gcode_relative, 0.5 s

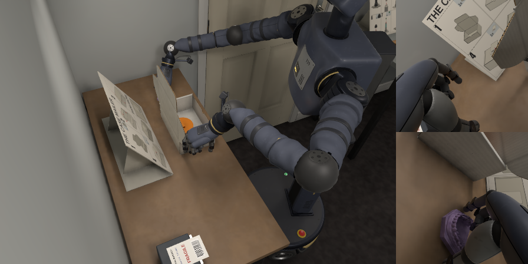R 650 -289 13, 31 -1 -95, 3 100 1, 61, tips 15 -5 125, 15 99 126, 7 43 74, -10 40 66, -22 39 60. L 500 221 212, 0 0 -100, -100 0 0, 47, tips 15 -5 124, 15 -89 125, 6 -43 74, -10 -41 66, -21 -39 60. Base. Camera 537 889 1068, -4 -66 -75, -100 4 1

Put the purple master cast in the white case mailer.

T1 G91 G1 X0.1 Y0.6 Z-0.4 A0.0 B0.0 C0.0 S43.0
T1 M100 (thumb) 0.6 12.0 -0.3
T1 M100 (index) 0.1 -11.7 -0.2
T2 G91 G1 X0.0 Y0.0 Z0.0 A0.0 B0.0 C0.0 S46.7
